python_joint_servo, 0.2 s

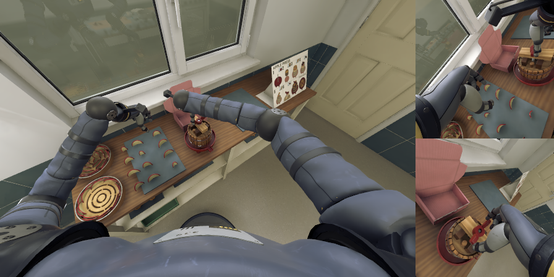R joints 71 -3 -86 64 34 -92 100, 615 53 224, 1 1 -100, 85 -53 0, 47, tips 17 4 125, 12 90 126, 6 43 74, -10 40 66, -21 39 59. L joints 21 44 -16 118 40 -83 34, 521 269 278, 1 -13 -99, -100 0 0, 28, tips 15 -17 124, 15 -76 126, 6 -44 74, -10 -40 66, -21 -39 60. Torso joints 812. Base. Camera 122 2 752, 57 0 -82, 1 -100 0
right.servo_j([1.233, -0.060, -1.495, 1.117, 0.586, -1.610, 1.747])
right.gripper.move(0.047)
right.move_thumb(0.017, 0.004, 0.125)
right.move_index(0.012, 0.090, 0.126)
right.move_middle(0.006, 0.043, 0.074)
right.move_ring(-0.010, 0.040, 0.066)
right.move_little(-0.021, 0.039, 0.059)
left.servo_j([0.369, 0.774, -0.272, 2.058, 0.698, -1.441, 0.594])
left.gripper.move(0.028)
left.move_thumb(0.015, -0.017, 0.124)
left.move_index(0.015, -0.076, 0.126)
left.move_middle(0.006, -0.044, 0.074)
left.move_ring(-0.010, -0.040, 0.066)
left.move_little(-0.021, -0.039, 0.060)
torso.move(0.812)
base.move(0.000, 0.000, 0.000)

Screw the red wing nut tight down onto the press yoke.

right.servo_j([1.252, -0.038, -1.482, 1.162, 0.599, -1.612, 1.701])
right.gripper.move(0.067)
right.move_thumb(0.026, -0.009, 0.124)
right.move_index(0.010, 0.104, 0.123)
right.move_middle(0.006, 0.044, 0.074)
left.servo_j([0.366, 0.775, -0.270, 2.056, 0.700, -1.438, 0.592])
left.gripper.move(0.027)
